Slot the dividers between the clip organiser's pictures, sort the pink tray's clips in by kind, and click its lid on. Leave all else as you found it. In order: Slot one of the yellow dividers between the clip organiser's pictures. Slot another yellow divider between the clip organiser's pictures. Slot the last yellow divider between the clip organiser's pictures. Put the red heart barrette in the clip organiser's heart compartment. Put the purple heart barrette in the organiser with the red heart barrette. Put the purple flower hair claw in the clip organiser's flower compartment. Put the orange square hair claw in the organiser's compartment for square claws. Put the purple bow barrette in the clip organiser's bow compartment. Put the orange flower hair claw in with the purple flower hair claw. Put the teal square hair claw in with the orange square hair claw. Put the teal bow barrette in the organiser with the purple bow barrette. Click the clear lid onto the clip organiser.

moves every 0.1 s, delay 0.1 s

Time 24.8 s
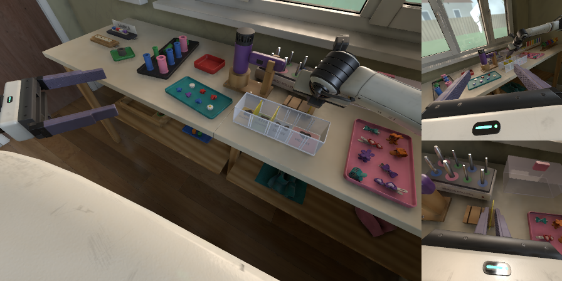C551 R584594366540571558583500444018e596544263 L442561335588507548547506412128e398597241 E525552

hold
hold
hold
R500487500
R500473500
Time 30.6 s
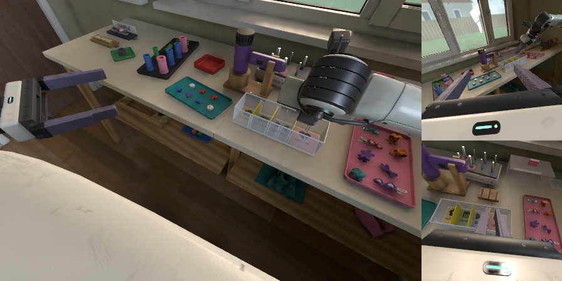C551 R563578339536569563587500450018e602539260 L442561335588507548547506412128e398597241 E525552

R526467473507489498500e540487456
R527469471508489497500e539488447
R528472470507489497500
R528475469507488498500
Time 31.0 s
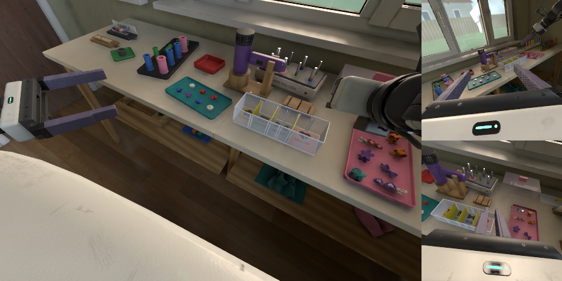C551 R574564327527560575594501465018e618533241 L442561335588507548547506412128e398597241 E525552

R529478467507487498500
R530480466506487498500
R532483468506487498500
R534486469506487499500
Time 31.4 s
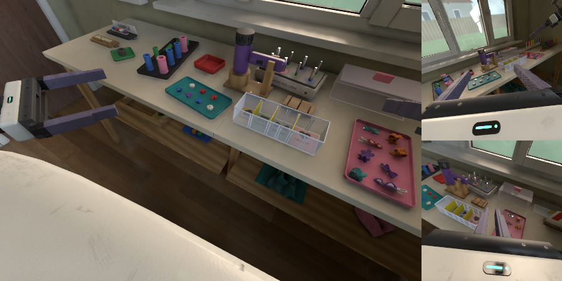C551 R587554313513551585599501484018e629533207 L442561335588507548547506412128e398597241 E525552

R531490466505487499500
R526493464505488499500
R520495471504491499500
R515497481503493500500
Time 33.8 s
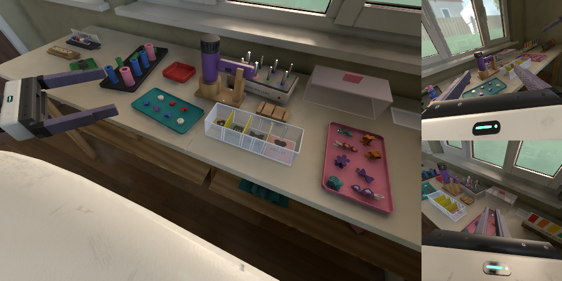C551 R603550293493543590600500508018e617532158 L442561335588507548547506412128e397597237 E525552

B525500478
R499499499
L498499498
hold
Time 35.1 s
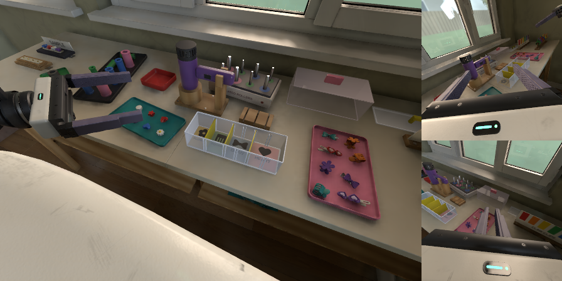C551 R603550293493543590600500508018e617532159 L462564333591516538537509408105e395595247 E525552

L552509495499508507460
L552509495499508508460e492492536
L552509495499508508479e494491542
L551509495499508507500e497489547
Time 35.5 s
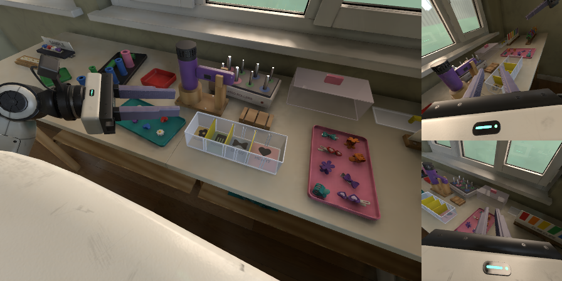C551 R603550293493543590600500508018e617532159 L482568331593526528526510404037e392593257 E525552

L551509495499508507500e502487551
L551509496499508507500e511488554
L551508496499508507500e523492554
L551508496498507508500e534496551
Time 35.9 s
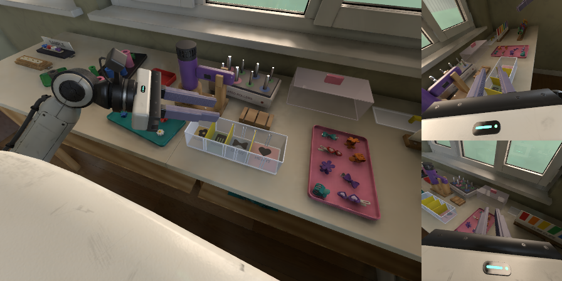C551 R603549293493543590600500508018e617532159 L505572329592536516512511401035e394588279 E525552

L551509496499507508500e544499546
L551509496499508507500
L551509496499508507500
L551508496499508507500
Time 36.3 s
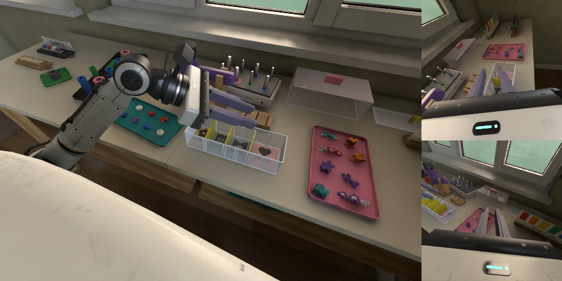C551 R603550293493543590600500508018e617532159 L527576327588547504500510400035e411587299 E525552

L551508495499508507500
L551508495499508508500
L551508496499508508500
L551508496499508507500
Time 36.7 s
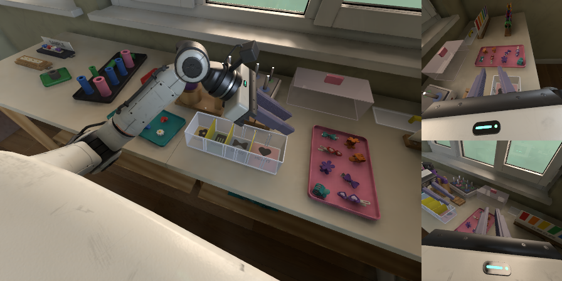C551 R603550293493543590600500508018e617532159 L549580325582556493486507401035e435584311 E525552

L551509495499508507500
L551508496499507507500
L549508496499507507500
L544509496499507506500
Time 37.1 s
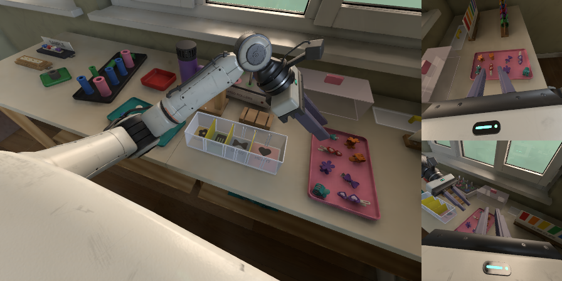C551 R603550293493543590600500508018e617532159 L574584323573566481472502404035e465574315 E525552

L530513497499504504500
L514515499500502502500
L505512500
L502507500
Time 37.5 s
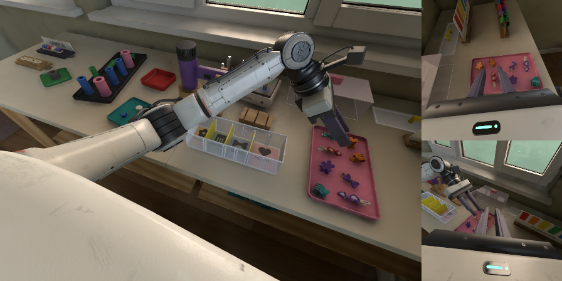C551 R603550293493543590600500508018e617532159 L585589322568570476466500406035e474570313 E525552

L500504500
hold
hold
hold
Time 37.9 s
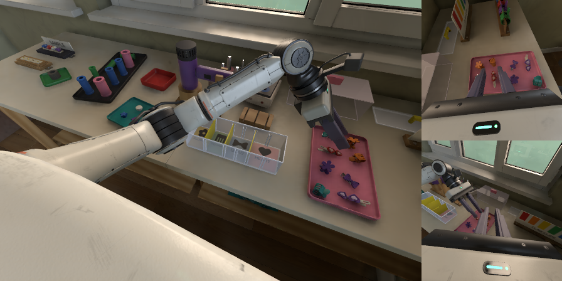C551 R603550293493543590600500508018e617532159 L585591322568569476466500406035e474571313 E525552

L500511499
L499523498500501500500
L499526499
L500522500500501500500
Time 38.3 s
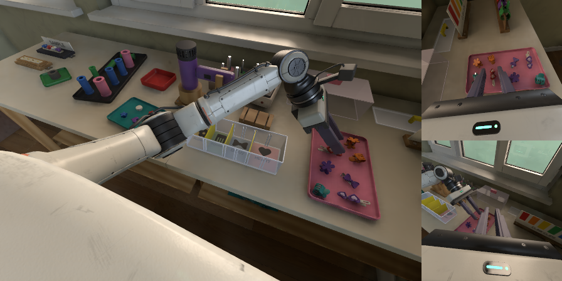C551 R603550293493543590600500508018e617532159 L585597321568569475465500406035e473573312 E525552

L500513500
hold
hold
L500500500500500500479
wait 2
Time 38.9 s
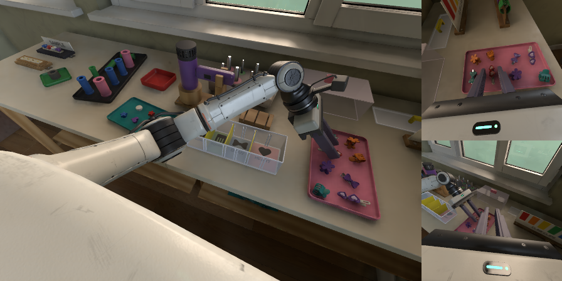C551 R603550293493543590600500508018e617532159 L585602322567569475465500406035e473575310 E525552

hold
hold
hold
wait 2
L500487500500500500490
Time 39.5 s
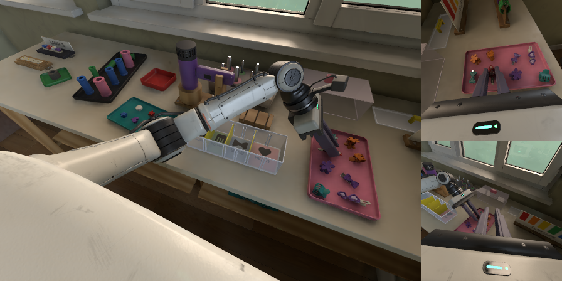C551 R603550293493543590600500508018e617532159 L585602321567569475465500406020e473575310 E525552

L499474500
L497466499e501484510
L493465499
L480470498
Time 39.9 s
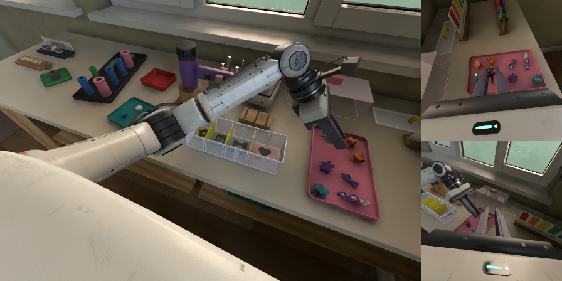C551 R603550293493543590600500508018e617532159 L584590321568569475465500406019e473572313 E525552

L467478496
L457489495500501501500
L452497494500501502500
L450501494500501503500
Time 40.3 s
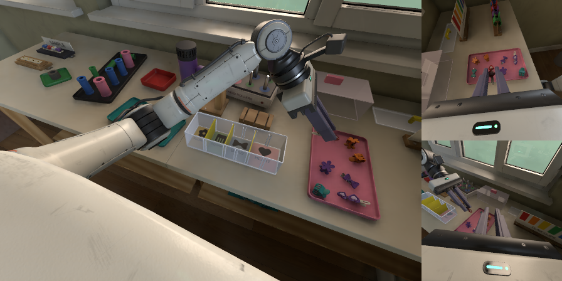C551 R603550293493542590600500508018e617532159 L569582320567570476465501406019e464572316 E525552

L450502494501502504500
L452502494501501505500
L456502494501501505500
L467501496501501504500
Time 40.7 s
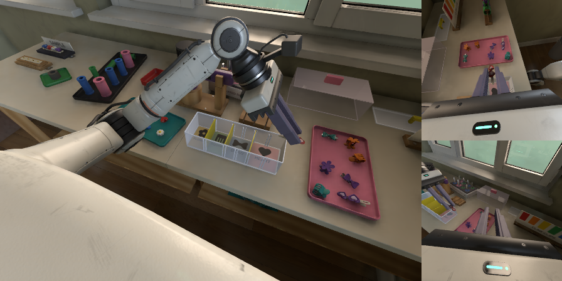C551 R603550293493542590600500508018e617532159 L548583317563574477465501406019e447576317 E525552

L478501498500501503500
L487501498
L493501499500500501500
hold
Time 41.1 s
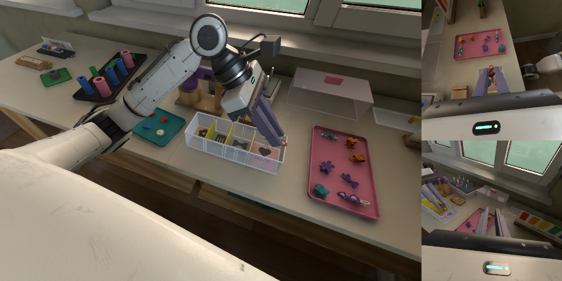C551 R603550293493543590600500508018e617532159 L539583316560576476464500407019e440576317 E525552

hold
L500500500
hold
L500502500
L501511500
L502522500
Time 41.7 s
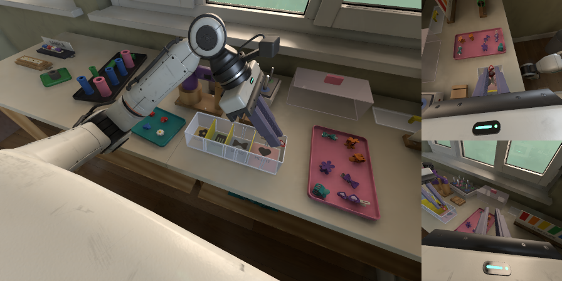C551 R603550293493543590600500508018e617532159 L538583316560576477464500407019e439576317 E525552

L502528501
L500529500
L500527500
L500523500500500500510
